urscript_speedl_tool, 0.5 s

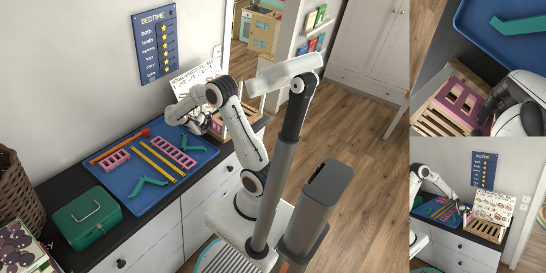R 56 980 1253, 69 4 72, 0 100 -5, 0, tips 25 53 154, 26 81 156, 9 64 89, -14 61 79, -31 59 72. Base. Camera 1086, 1 67 75, 100 -2 0

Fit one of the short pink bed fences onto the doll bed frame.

speedl(in_tool([-0.001, 0.011, 0.000, 0.00, 0.00, 0.00]), a=5)
rq_move(255)
set_thumb([0.000, 0.000, 0.000])
set_index([0.000, 0.000, 0.000])
set_middle([0.000, 0.000, 0.000])
set_ring([0.000, 0.000, 0.000])
set_little([0.000, 0.000, 0.000])
set_base([0.000, 0.000, 0.000])
